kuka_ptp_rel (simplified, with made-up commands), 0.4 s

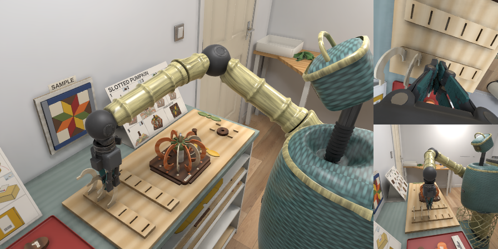R joints 120 -3 76 86 -59 -78 -8, 624 304 127, 0 0 -100, -100 0 0, 3. Torso joints 462. Camera 38 721 803, 48 -69 -54, -82 -58 2

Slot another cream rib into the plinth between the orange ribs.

PTP_REL {A1 1.58, A2 0.26, A3 0.76, A4 -0.79, A5 1.52, A6 -1.39, A7 -0.80}
GRIP(0.4)
